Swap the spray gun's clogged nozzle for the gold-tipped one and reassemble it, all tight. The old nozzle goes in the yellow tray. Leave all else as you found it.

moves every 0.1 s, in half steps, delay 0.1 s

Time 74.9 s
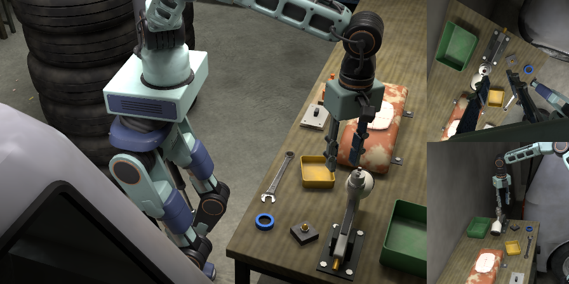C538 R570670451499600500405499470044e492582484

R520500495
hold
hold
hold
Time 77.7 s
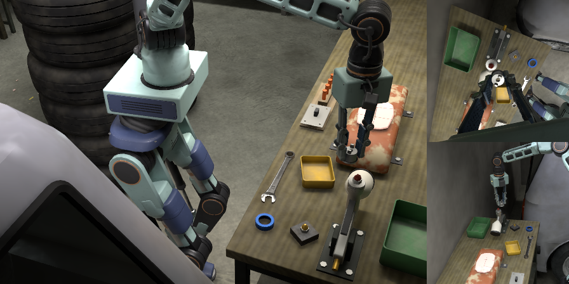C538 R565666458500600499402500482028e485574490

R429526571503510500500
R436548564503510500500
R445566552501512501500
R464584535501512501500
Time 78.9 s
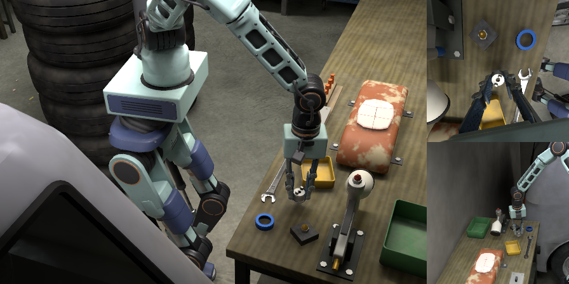C538 R548717475500600500400500507028e490581485

R500526500
hold
hold
R500508500500500500516
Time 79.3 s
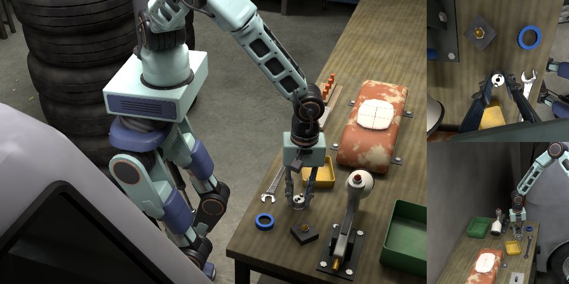C538 R548720475500600499400500508028e492583484

hold
hold
hold
hold
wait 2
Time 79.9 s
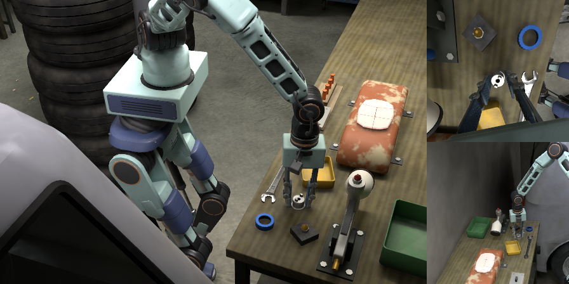C538 R548721475500600500400500508044e492583484

hold
hold
hold
R500484500
R500468500
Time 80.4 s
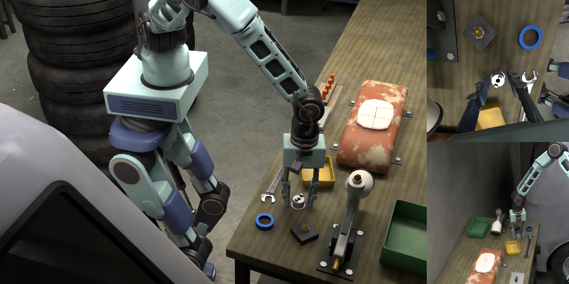C538 R548721475500600500400500508044e492582484

R496444507
R493432518500502500489
R485440545500510500500
R476462573501518501500
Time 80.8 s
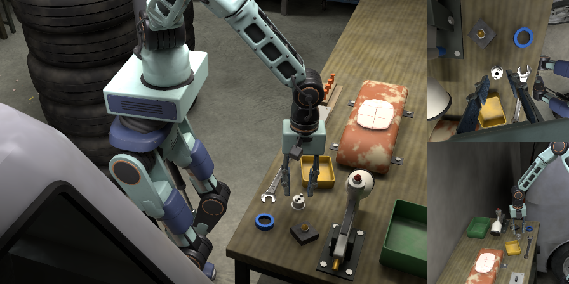C538 R547708478501600499400501509039e486573491

R473484587501520501500
R472498590501522499500
R476516576501522499500
R482532559501522501500
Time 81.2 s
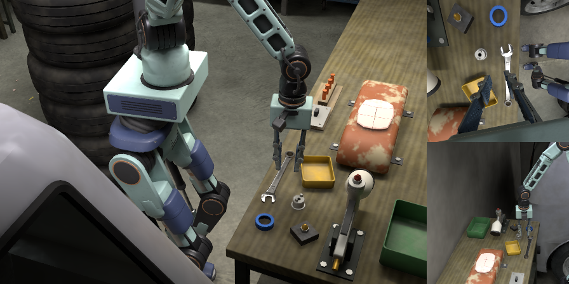C538 R541705496501600499403501525033e488565502

R491538534501522501500
R495534513501522501500
R497520500
R501506499501504499500
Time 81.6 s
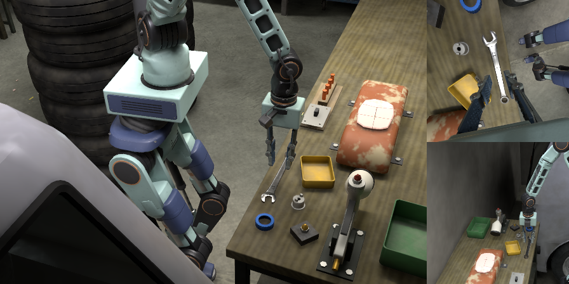C538 R539712502500600500408500540033e494567503

hold
hold
R497510494
R495522489
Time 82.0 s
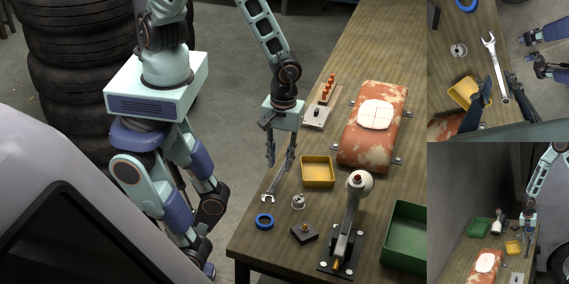C538 R539713502500600500409500540033e494567503

R495532486500502500500
R496536487
R497532491
R499522496
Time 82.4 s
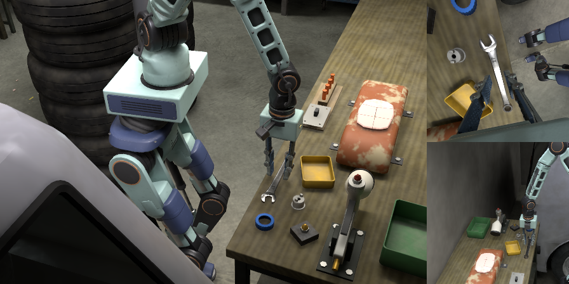C538 R538720499500600500409500541033e498571499

R500516500
R500514500
R500512500
hold
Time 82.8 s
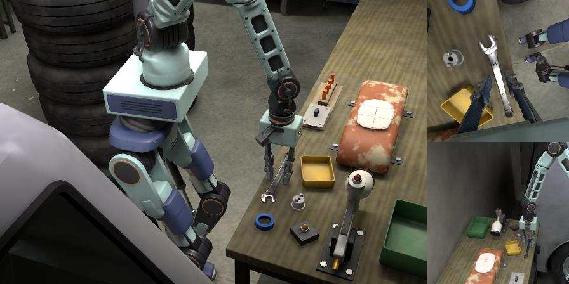C538 R538722499500600500409500541033e500572499

hold
R500506500
R500502500500500500490
R500502500500500500490
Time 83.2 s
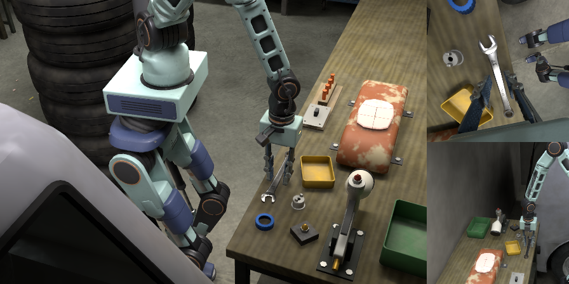C538 R538722499500600500409500541033e499572499

R500502500499500499490
R500502500499500499475
hold
hold
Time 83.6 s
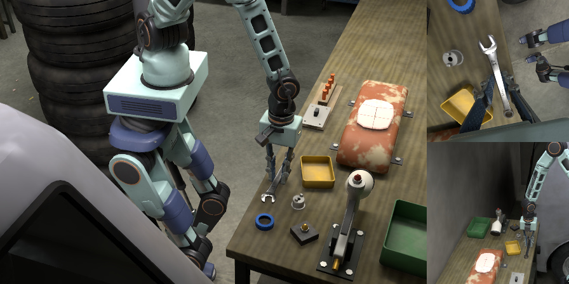C538 R538722499500600500409500541018e500572499

hold
R500500500
hold
hold
R500484500
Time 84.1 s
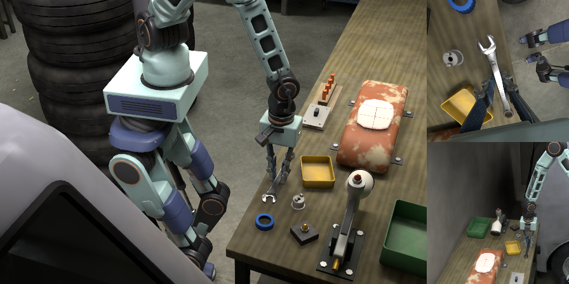C538 R538722499500600500409500541018e500572499

R500466500
R500436500
R503414500e434458521
R510400496501494501500e430458528
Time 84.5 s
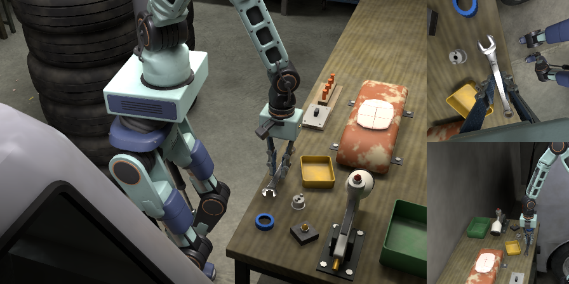C538 R538712499500600500409501541018e490565503

R517398489501490501500e440464533
R531402484501486501500e456474526
R547408477500486500500e477486514
R564426469500486500500
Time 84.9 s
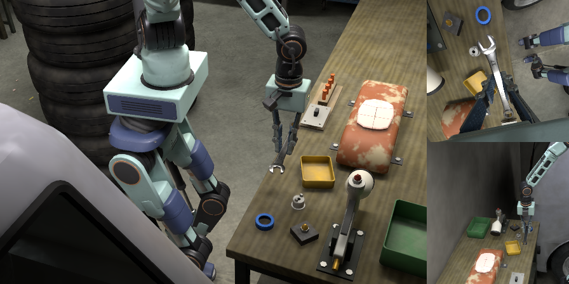C538 R543690496500600500406500534018e480559509

R579444461500486500500
R587466455500488500500
R590482453500488500500
R589492451499486499500
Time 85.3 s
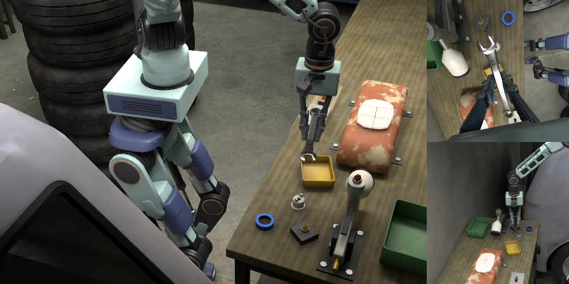C538 R560680488499600500403499524018e488566501

R579498449499486499500
R556500457
R532500467
R512498480
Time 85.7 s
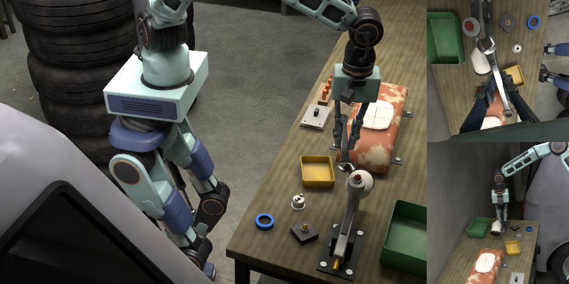C538 R575680478499600500401499517018e497574495

hold
hold
hold
R502500493
